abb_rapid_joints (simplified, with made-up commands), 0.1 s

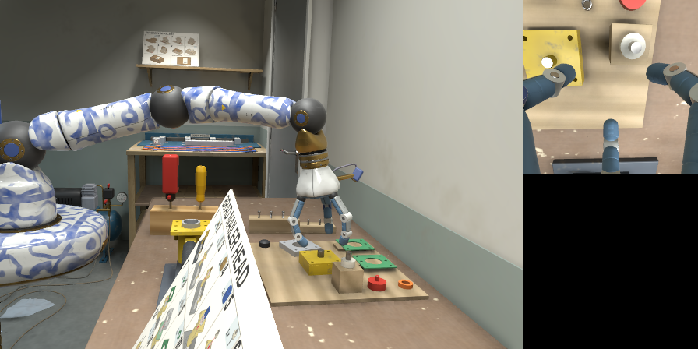R joints -11 71 -68 51 66 75 80, 713 -147 116, 19 -5 -98, -44 -89 -4, 77, tips 0 -46 146, 41 23 147, -40 23 147. Torso joints 573. Base. Camera 455 -981 400, 14 97 -18, 99 -14 3
MoveAbsJ [-10.9,71.4,-68.4,51.1,66.1,75.5,80.4], v10, fine, tool0;
g_MoveTo 76.9;
Set_thumb [0.0,-46.5,146.2];
Set_index [40.6,23.4,146.7];
Set_middle [-39.8,23.1,146.8];
Set_torso [573.4];
Set_base [0.0,0.0,0.0];

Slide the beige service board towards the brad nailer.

MoveAbsJ [-8.6,72.8,-68.8,46.8,67.4,75.5,99.6], v200, fine, tool0;
g_MoveTo 76.3;
Set_thumb [0.0,-46.7,146.2];
Set_index [40.9,23.4,146.6];
Set_middle [-39.9,23.2,146.8];
Set_base [-0.3,0.0,0.0];
